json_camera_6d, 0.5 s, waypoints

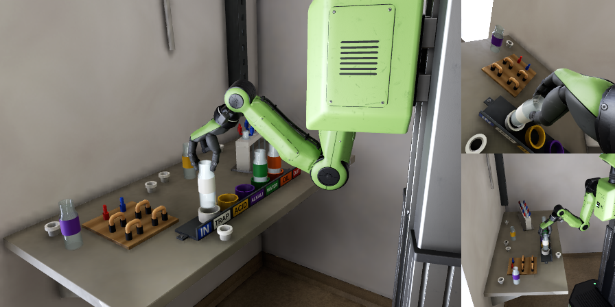R -67 33 1106, 4 94 33, -87 -13 47, 28, tips 15 26 124, 24 69 125, 6 69 125, -10 43 56. Base. Camera 1344, -4 -94 -33
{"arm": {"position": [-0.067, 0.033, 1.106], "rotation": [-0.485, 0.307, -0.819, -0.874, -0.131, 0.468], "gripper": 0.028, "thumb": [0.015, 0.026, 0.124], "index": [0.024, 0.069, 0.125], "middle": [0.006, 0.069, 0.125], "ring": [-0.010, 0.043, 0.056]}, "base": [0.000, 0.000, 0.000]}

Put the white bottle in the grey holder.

{"arm": {"position": [-0.066, 0.033, 1.107], "rotation": [-0.486, 0.308, -0.818, -0.873, -0.132, 0.469], "gripper": 0.013, "thumb": [0.018, 0.047, 0.117], "index": [0.022, 0.057, 0.122], "middle": [0.006, 0.058, 0.121], "ring": [-0.010, 0.043, 0.056]}, "base": [0.000, 0.000, -0.002]}
